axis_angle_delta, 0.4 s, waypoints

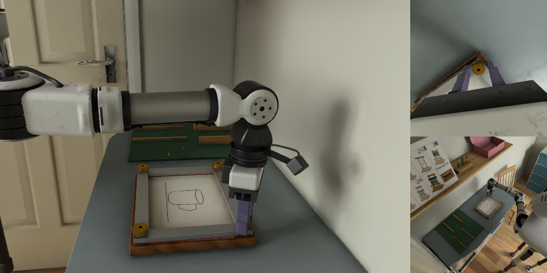R 778 -315 47, 0 0 -100, -42 -91 0, 40. Base. Camera 611 -831 402, 16 93 -34, 99 -16 2

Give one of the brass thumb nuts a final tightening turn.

position: -0.2 0.2 1.0; rotation: 0.18 0.10 0.98 0.1
base: 0.0 0.0 0.0
